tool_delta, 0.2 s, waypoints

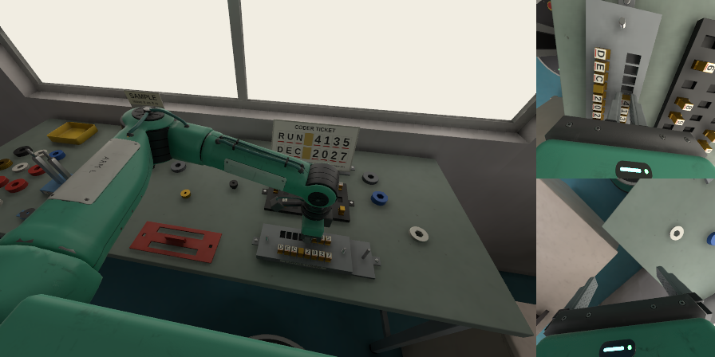R 601 339 197, 0 100 -1, -70 1 71, 110. L 108 531 294, 0 100 0, 18 0 98, 15. Base. Camera 570, 0 72 70, 100 0 0

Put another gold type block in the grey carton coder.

R500500500 L500500500500500500515 B500500500
